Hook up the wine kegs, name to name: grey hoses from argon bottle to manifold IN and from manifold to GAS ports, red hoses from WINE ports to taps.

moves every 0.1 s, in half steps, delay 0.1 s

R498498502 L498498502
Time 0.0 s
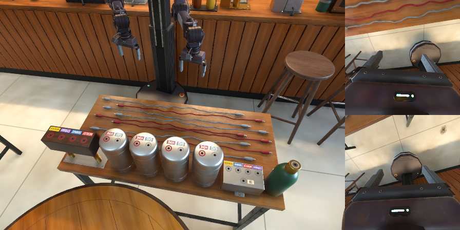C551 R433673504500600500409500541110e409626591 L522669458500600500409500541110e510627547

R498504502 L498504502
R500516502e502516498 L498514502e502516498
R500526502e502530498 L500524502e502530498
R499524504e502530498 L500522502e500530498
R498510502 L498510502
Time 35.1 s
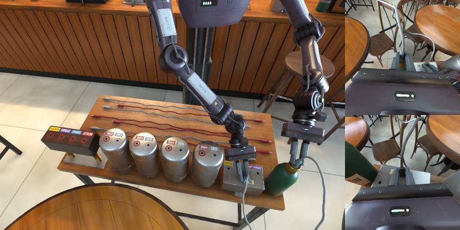C551 R564692320510555417401501489016e498608403 L598656319475555420405500530015e641612446

R500498500 L498494500
R498496500 L498494502502500498500
R498496500
hold
hold
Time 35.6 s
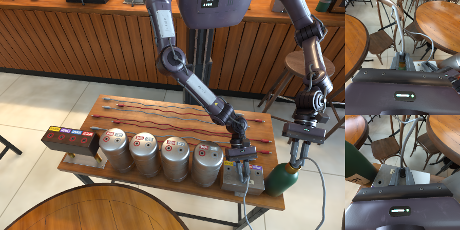C551 R565692320510557418401500488015e495607401 L598656319475557422405500530015e642612446

R498496500502500500513 L498494502500500500513
hold
hold
hold
hold
R496492513 L500496512
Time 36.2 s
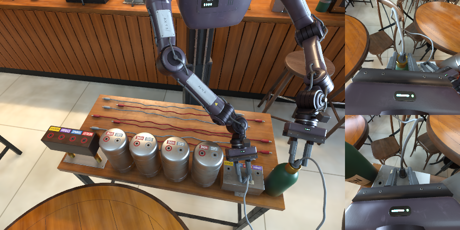C551 R565692320510557419401500488028e495607401 L598655319475557422405500530028e642611446

R494482527 L504484526
R492466546 L512468545
R491450564 L516456560e542474542
R490436571 L514456560
R489428567 L512464549
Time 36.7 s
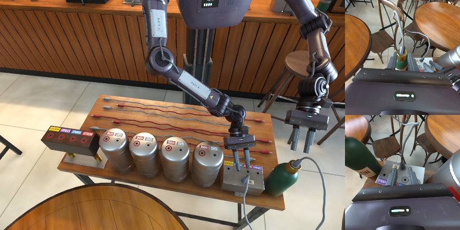C551 R563683331510558419401500488028e485605398 L601647329475557422405500530028e648608453

R490422559e457472483 L510476535
R491420552 L506484523
R494422546 L503486518
R493426544 L503488518
R494442536 L502490514
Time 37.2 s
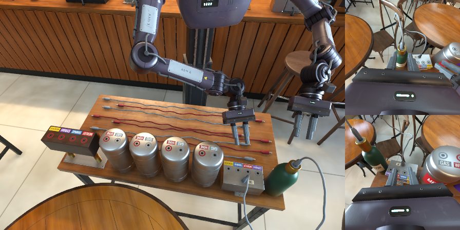C551 R561662346510558419401500488028e473598394 L604642337475558422405500530028e655602460

R494462525 L500492510
R496480513
hold
L498500502
hold
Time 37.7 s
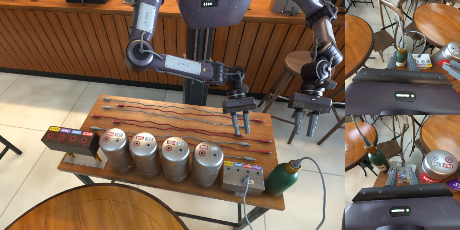C551 R561655350510558419401500488028e469596394 L604641338475558422405500530028e656601462

L498498502
hold
hold
R496500503
R494500503
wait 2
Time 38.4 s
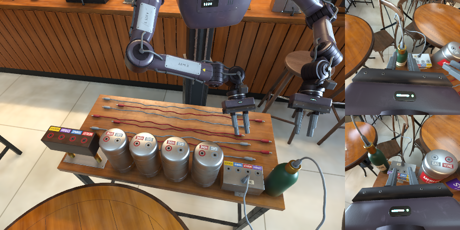C551 R560655350510558419401500488028e469596393 L604641338475558422405500530028e656601462

hold
B498496494
B493486480
R494498503 B487475462
B482465448
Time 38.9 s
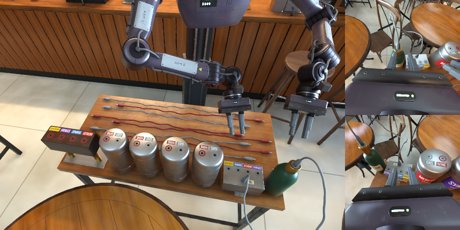C551 R553656351506558419400499492028e464596396 L597642337471557423406499534028e653601460

B479459439
B478457437
B479460440
B482467450
B487477464
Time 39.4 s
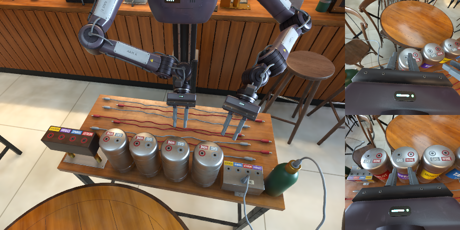C551 R494655363487558419401501516028e420596429 L533640339455558432417500556028e619601443

B494489481
hold
hold
hold
hold
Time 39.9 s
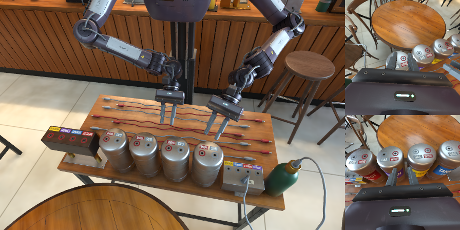C551 R490656364484558420402500520028e416596434 L528641339452558434419499558028e614601441

hold
hold
hold
hold
hold
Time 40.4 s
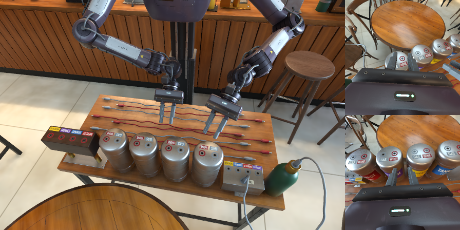C551 R489655365484558420402500520028e416596434 L527641340452558434419500558028e614601441

R498500502
R491498508502494502500 L501498508499504496500
R484498513505488505500 L506500513501508492500
R475500518508480509500 L513502516502512488500
R469502523510472512500 L519502519503516483500
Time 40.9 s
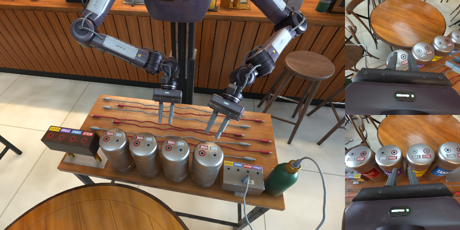C551 R487655366487559421401497513028e413595436 L529641341452560436421503562028e615600441

R468502526511468514500 L522504521503518481500
R466502526511468514500 L524506522503518481500
R462502529511470516500 L526506524505518479500
R459504531511470518500e457480536 L529504526504518477500
R455504534512470520500 L529506528504518477500
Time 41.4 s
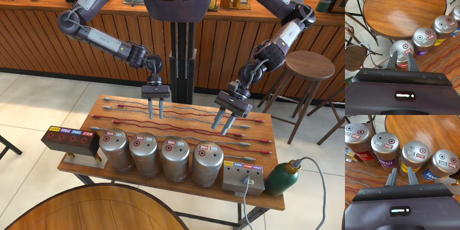C551 R478656373501567426403482483028e399593446 L536643347454571446434514574028e619593440

R451504535510472521500 L531506529503518479500
R447506537510472521500 L536508532503516479500
R444506540512472520500 L538508534504516477500
R442506540512474522500 L538510534504514477500
R442508538512474524500 L540512530504514477500
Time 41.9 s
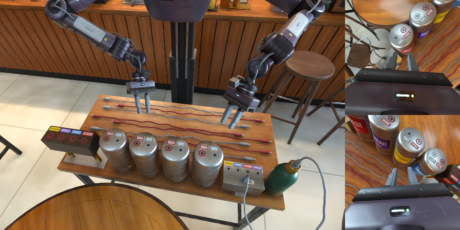C551 R464658383506575434417467455028e387584457 L545645355462581456451523584028e623585440

R443510536512474524500e476466524 L539516528504514475500
R443512534512476522500e479466522 L537518524502514475500
R442514530512476524500 L536520522504514477500
R444516528512476524500 L536522520504512477500
R443518526512476524500 L536524518504512477500
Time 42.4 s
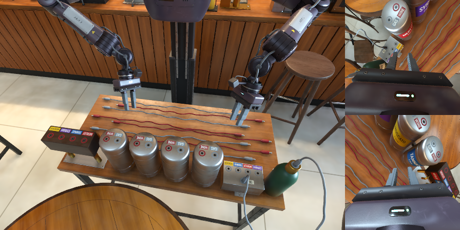C551 R447662392502583445442456431028e380575466 L557651361477590463470530591028e625581440

R443518524513478526500 L533526517504512477500
R445520521513478526500 L531528513504510477500
R446522517513478526500 L530530509504510477500
R446524515513478526500 L530532509504510477500
R445526513515478528500 L528534508504510477500
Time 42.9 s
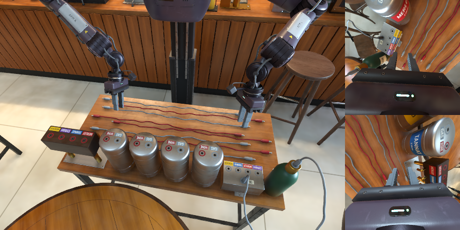C551 R433667397493588454467454417028e379573469 L565659364492594468485530594028e624583438

R445526513515480528500 L529536503506510477500
R447526509515480526500e507496479 L527536502506510477500
R448528507516480526500 L526538500504508477500
R450530504517480528500 L526540500505508479500
R452530504515482528500 L524540498507508479500
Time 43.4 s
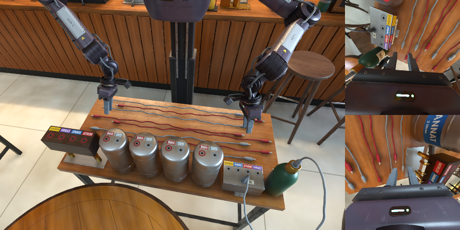C551 R418675399478591464496463407028e380572465 L572669364510596473500527596028e619589434

R454528504517482528500 L522538496506508477500
R456528501518482525500 L520536497506508477500
R457528497516482526500 L519536495506508477500
R457528497517482528500 L519538493508508474500
R456530493519482527500 L519540491509508472500
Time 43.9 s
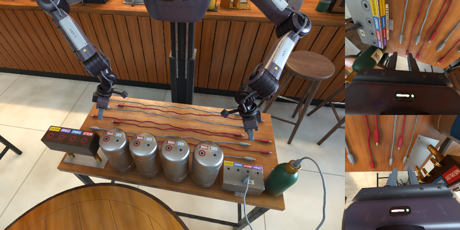C551 R406683399460588473520480404028e384575457 L578680362529593478513519597028e612595429

R453534486518484525500 L518544485511510470500
R452540478516486522500 L517548479511510470500
R454542465511492514500 L514550473511508472500
R460542456505496507500e540522461 L509548470510508476500
R473532462503498504500 L502534473506504485500
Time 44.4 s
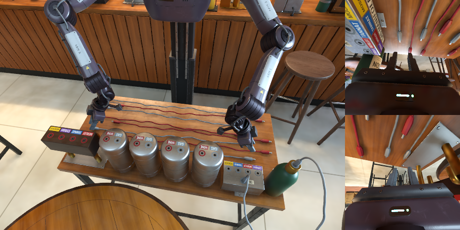C551 R392695390447582480534499406028e394582445 L583695355553583485525501597028e593603418

R487518474 L499518482
L499506494
R502498500
hold
hold
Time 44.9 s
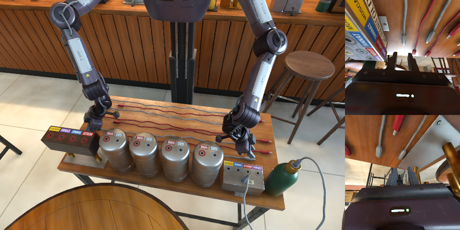C551 R390698386446582480534500406028e397584442 L583698353556582486525500597028e589603416

hold
hold
R500498500
hold
hold
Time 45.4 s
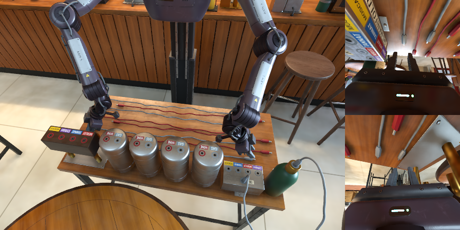C551 R390698386446582480534500406028e397584442 L583698353555582486525500597028e589603416

hold
R500514502500500500503 L499514504500502500494
R498532502 L497532505
R498546502 L495546505
R500550502 L495550505
R500538502 L497538505
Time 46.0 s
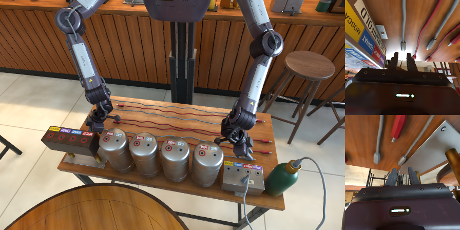C551 R390706386446582481534500406031e400588441 L582706353555582485526500597022e586605416

R501522504 L498522502
R499510508 L500512502
R496504515 L501508504
R496504513 L501504504
R497508509 L501504504
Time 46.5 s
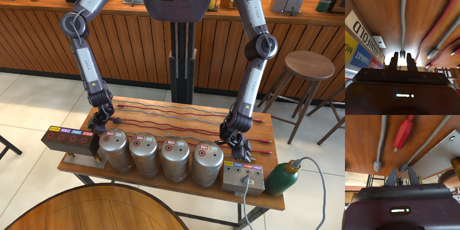C551 R389711387446582480534500406032e403592441 L582712353555582485526500597022e581607415

R501508504 L500504502
R500506502 L500504502
hold
R500500502
R502498502500500500469 L500500502500500500478
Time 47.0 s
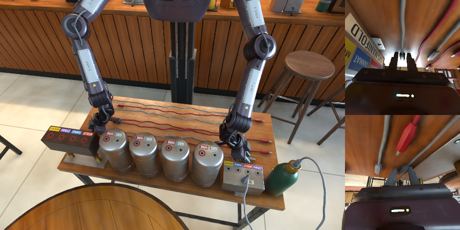C551 R389713388446582480534500406031e404593442 L582713353555582485526500597022e580607415

hold
hold
hold
hold
hold
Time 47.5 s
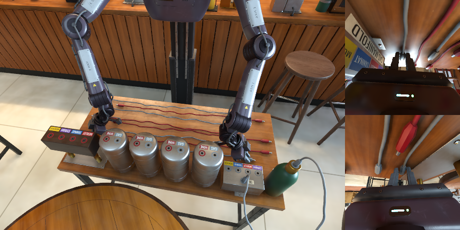C551 R389713388446582481534500406017e404593441 L582713353555582485526500597016e580607415

hold
hold
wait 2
R498498502498500500510
R498498502498500500504
R500498502500500500500
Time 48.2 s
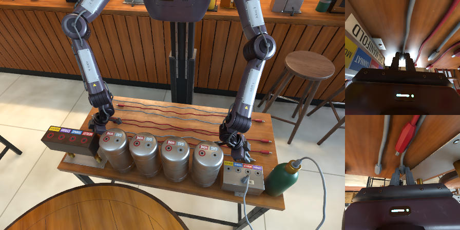C551 R389713388446582480534500406015e404593442 L582713353555582485526500597015e580607415

hold
hold
hold
R505498503
R509498505
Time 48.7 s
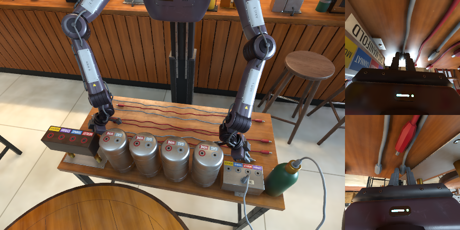C551 R389713388446582480534500406020e404593442 L582713353555582485526500597015e580607415

R511498506500500500490
R507498505500500500490
R502500502500500500492
R500500502500500500492
R500500502500500500492
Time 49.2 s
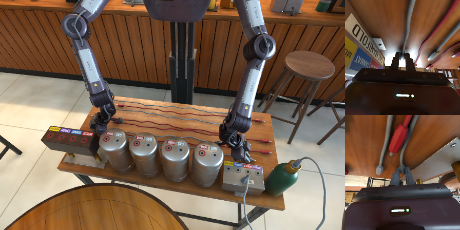C551 R391713388446582480534500406015e404593442 L582713353555582485526500597015e580607415

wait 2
R503482506 L502482510
R504460510 L501460516
R507428515497502496500e457452509 L501430520494500501500
R510408523497504492500 L502408524488502500500
R510400521494508487500 L504398524478506502500
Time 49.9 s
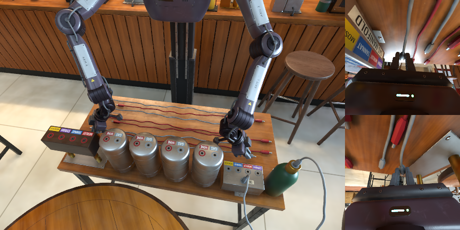C551 R392705390447583480534499406015e398587443 L581705355555582484526502596015e588605417

R511402518490512479500 L501402520470508503500
R511412514488516476500 L501412516466510506500
R510422511487518474500 L500422512467510510500
R512428508487518472500 L500428512470510513500
R512432508487518472500e472464553 L498432511472510517500
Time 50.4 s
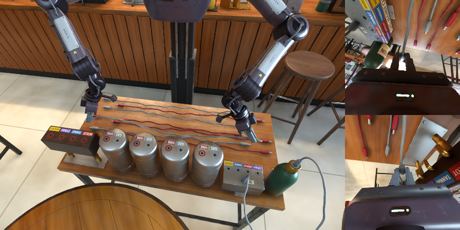C551 R395680394461589477521484403015e383572458 L582680360549577458533528590015e611595427

R512432508487520472500e476462551 L498432511475510520500
R512432508487520472500e481470554 L498432511477510522500
R513432508487520472500 L498432511480508524500
R513432506487520472500 L497432509482506527500
R512436502489520471500 L496436503485506529500
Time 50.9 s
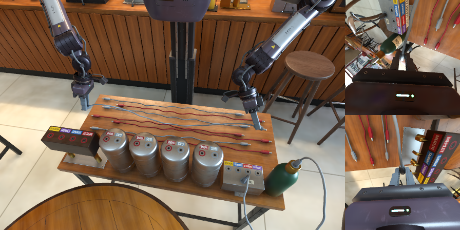C551 R398661396481594471496470405015e376563474 L581661363530572438532554578015e627573438

R514440498489522471500 L494440499487504531500
R513444492487522472500 L495444495491500532500
R512448488487522474500 L494448491493498534500
R512454486489522473500 L494454489496498535500
R511458482489522473500 L492456487498496537500
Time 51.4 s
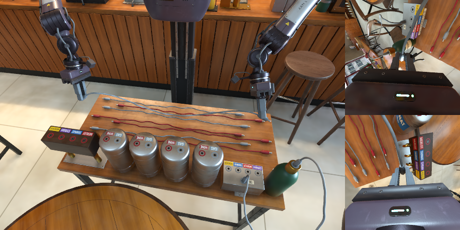C551 R402645394499593462468464412015e374559487 L580645362508571430515569571015e633557450

R513462480490520475500 L493462485500494536500
R512466478490520477500 L493468483500492536500
R510470474490520477500 L493470481502490536500
R510474474490520479500 L492474479504488536500
R510478474491518481500 L492478477504488534500
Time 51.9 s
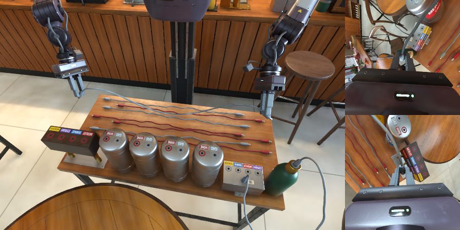C551 R405635388512587453444467424015e374558490 L577635357488570429486569571015e634551455

R509482472491518481500 L492480477504486534500
R509484470491518481500 L490484475504484534500
R509486470491516483500 L492486475503484532500
R507490470491516483500 L492488475505484532500
R507490470491516483500 L489490473505482532500
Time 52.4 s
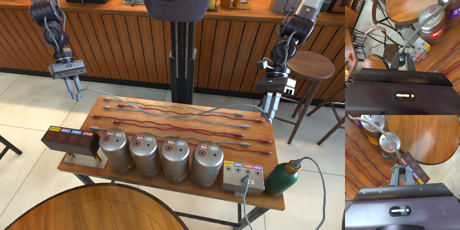C551 R407630379518581443426473438015e374559490 L575631350476566429455557569015e634552454

R507490470491516485500 L491490473505482532500
R509492470491516485500 L492490475505482532500
R511494470491516485500 L492492477505480530500
R511494472491516485500 L490494479507478529500
R511492472491516485500 L488494480507478529500
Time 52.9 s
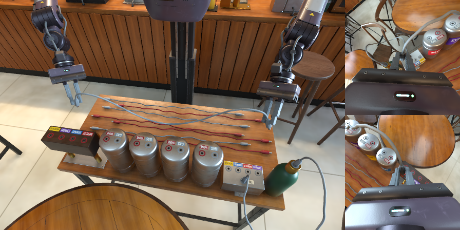C551 R410628369520572434413481454015e374560486 L572629341469562428427534560015e633556450

R515492471491518485500 L490492477507478527500
R521494470491520483500 L488492478507478527500
R529494467489520484500e503504469 L486494476507476527500
R544494458489522482500 L481494473506478525500
R559492452489524482500 L477492471506480521500
